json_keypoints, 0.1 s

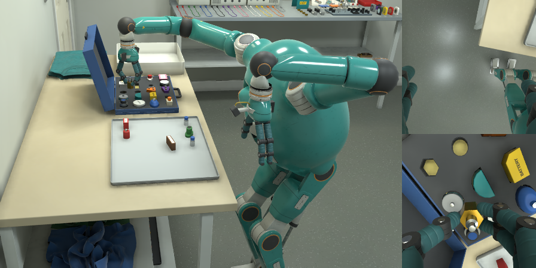R 535 -396 108, -2 2 -100, -80 59 2, 19, tips 0 -19 145, 12 17 147, -12 19 146. L 325 425 211, 1 0 -100, 0 -100 0, 126, tips 0 75 145, 12 -74 147, -12 -74 147. Base. Camera 825 1433 827, -28 -84 -46, -95 30 4
{"right": {"points": [537.3, -398.6, 228.3, 551.3, -408.0, 107.9, 519.5, -384.5, 108.8], "thumb": [0.0, -18.5, 145.1], "index": [11.5, 17.5, 146.6], "middle": [-11.5, 18.6, 146.3]}, "left": {"points": [324.2, 424.9, 331.5, 325.3, 351.8, 211.5, 325.0, 497.9, 211.5], "thumb": [0.0, 75.1, 145.4], "index": [11.5, -74.1, 146.5], "middle": [-11.5, -74.1, 146.5]}, "base": [0.0, 0.0, 0.000]}

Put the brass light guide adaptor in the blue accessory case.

{"right": {"points": [548.2, -454.3, 218.3, 556.7, -460.9, 98.2, 537.2, -445.5, 98.5], "thumb": [0.0, -8.2, 141.9], "index": [11.5, 9.3, 144.1], "middle": [-11.5, 11.1, 144.0]}, "left": {"points": [324.5, 424.9, 331.4, 325.5, 352.0, 211.3, 325.3, 498.1, 211.4]}}
